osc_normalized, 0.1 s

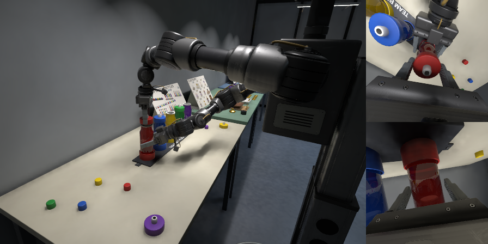R 659 94 93, 82 38 -43, -42 91 0, 84. L 653 91 210, 0 0 -100, -49 87 0, 62. Base. Camera 67 802 537, 45 -82 -34, -87 -49 4

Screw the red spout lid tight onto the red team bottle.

[0.000, 0.000, 0.000, 0.000, 0.000, 0.000, -0.53, 0.001, 0.000, -0.019, 0.000, 0.000, 0.000, 0.19, 0.000, 0.000, 0.000]
